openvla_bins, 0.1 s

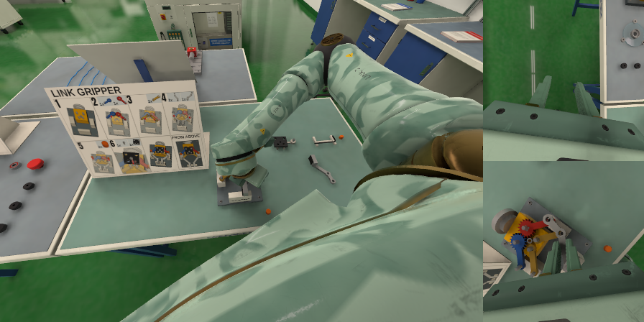R 28 45 499, 20 28 94, 81 49 -31, 11. L -623 328 138, -45 45 77, 11 -83 54, 44. Base. Camera 528, 0 -55 -83

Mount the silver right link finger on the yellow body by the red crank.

128 128 129 128 128 128 0 128 128 128 128 128 128 102 128 128 128
